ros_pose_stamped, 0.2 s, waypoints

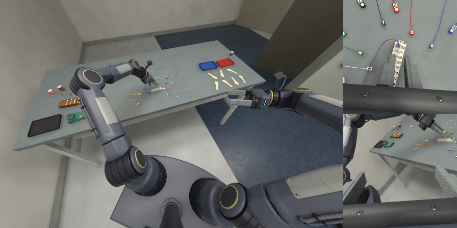R 451 -124 1142, -3 97 -23, 90 -7 -42, 110. L 646 340 931, 42 -42 -80, -67 -75 4, 13. Camera 41 23 1520, 53 17 -83, 31 -95 0
right_pose: {position: {x: 0.4507, y: -0.1245, z: 1.1420}, orientation: {x: -0.658, y: -0.428, z: -0.320, w: 0.531}}
right_gripper: {position: 0.1100}
left_pose: {position: {x: 0.6461, y: 0.3396, z: 0.9308}, orientation: {x: 0.889, y: -0.332, z: 0.288, w: 0.131}}
left_gripper: {position: 0.0133}

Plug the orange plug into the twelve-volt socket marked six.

right_pose: {position: {x: 0.4508, y: -0.1245, z: 1.1415}, orientation: {x: -0.658, y: -0.428, z: -0.320, w: 0.531}}
left_pose: {position: {x: 0.6442, y: 0.3413, z: 0.9319}, orientation: {x: 0.947, y: 0.029, z: 0.220, w: 0.233}}
